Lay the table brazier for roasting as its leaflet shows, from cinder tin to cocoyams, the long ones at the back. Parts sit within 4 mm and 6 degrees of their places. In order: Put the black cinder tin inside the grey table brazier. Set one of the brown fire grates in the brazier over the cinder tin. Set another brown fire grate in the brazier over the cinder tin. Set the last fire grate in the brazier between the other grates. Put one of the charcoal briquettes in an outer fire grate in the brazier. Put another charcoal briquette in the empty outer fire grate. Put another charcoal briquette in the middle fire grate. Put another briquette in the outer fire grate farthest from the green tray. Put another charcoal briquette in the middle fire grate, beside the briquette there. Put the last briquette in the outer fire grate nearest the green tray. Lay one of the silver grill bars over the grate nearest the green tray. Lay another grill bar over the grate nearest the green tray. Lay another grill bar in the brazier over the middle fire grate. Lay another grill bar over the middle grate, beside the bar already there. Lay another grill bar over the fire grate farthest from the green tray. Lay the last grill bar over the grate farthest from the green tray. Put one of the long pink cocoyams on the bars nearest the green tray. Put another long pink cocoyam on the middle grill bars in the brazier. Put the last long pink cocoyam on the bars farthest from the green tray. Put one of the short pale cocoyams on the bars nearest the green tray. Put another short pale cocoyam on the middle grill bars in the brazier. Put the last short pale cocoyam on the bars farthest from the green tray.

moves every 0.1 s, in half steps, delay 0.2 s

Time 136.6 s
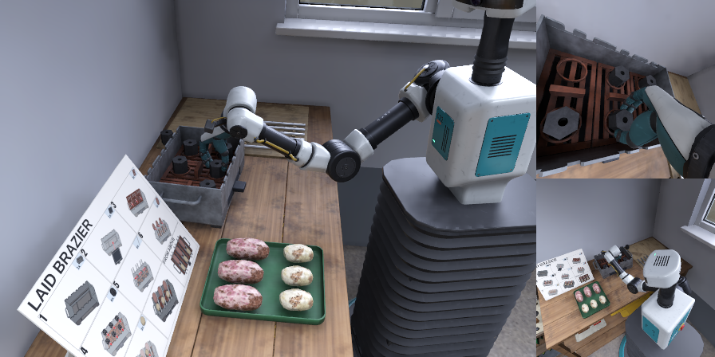C535 R472665503509599493421512560040t515519624i524574626m506574625r490543556l478542551e557652493

Rm500501500l500499503
R503494499r500498507l501498506
R503482499r500499504l500499504
R503466499
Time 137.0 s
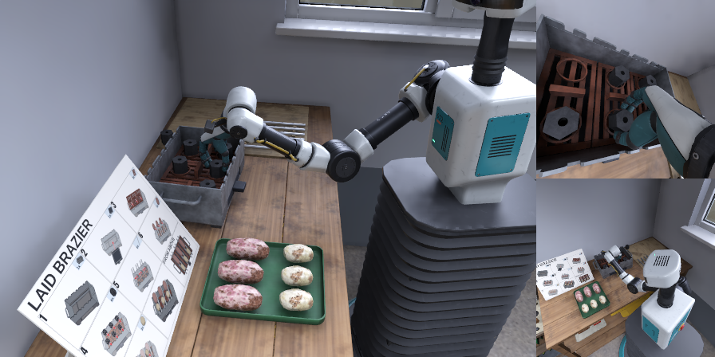C535 R472665503509599493421512560046t515516625i524577626m506577626r490542559l478541553e557652493

R503444499r500500502l500500502
R502428501
R502426516500498500500r500500502
R501436538500496500500r500500502l500500501
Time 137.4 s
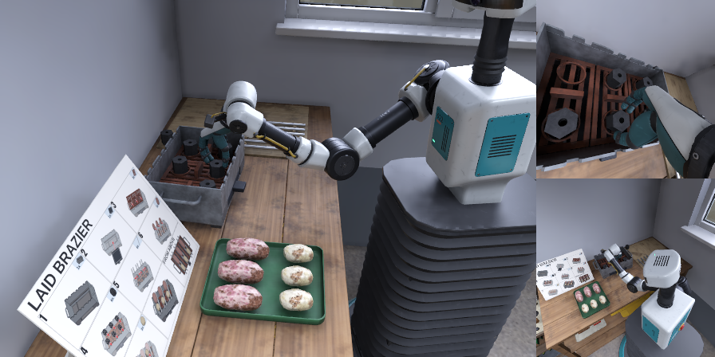C535 R472658503509599493421512560046t515516625i524577626m506577626r490541563l478540557e554648492

R501454572501490503500
R500468596502488505500
R501478603504486511500l501500501
R501484588505488513500
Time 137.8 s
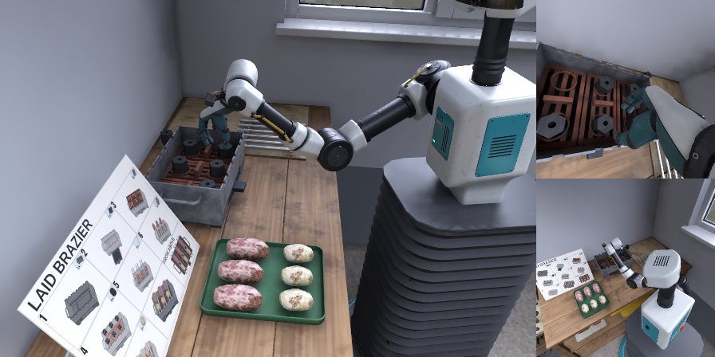C535 R471648512509599493418511557046t515516625i524577626m506577626r490541566l478540559e550646501

R504488552l501499501
R503492519
hold
hold
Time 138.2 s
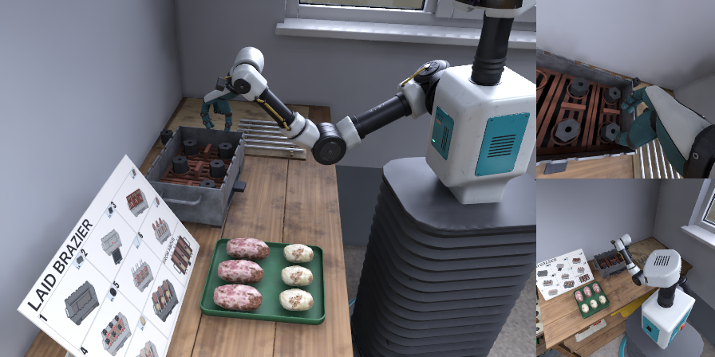C535 R471645527503600496415505552046t515516625i524577626m506577626r490541566l479539560e550648510

hold
B500500501
B498496507
R503496499500498500500 B494488518
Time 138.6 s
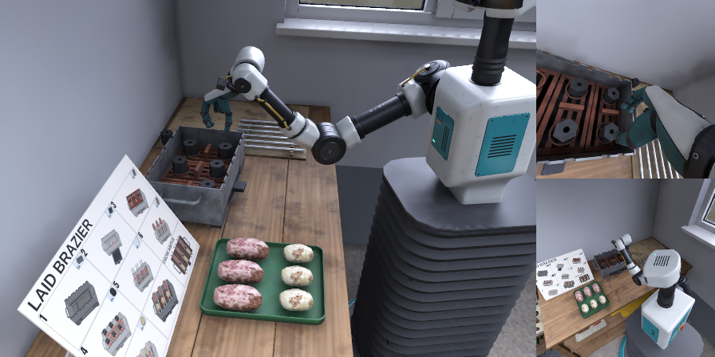C535 R471645527503600496415505552046t515516625i524577626m506577626r490541566l479539560e550648510

B490479532
B487472544
B484465555
B482459564
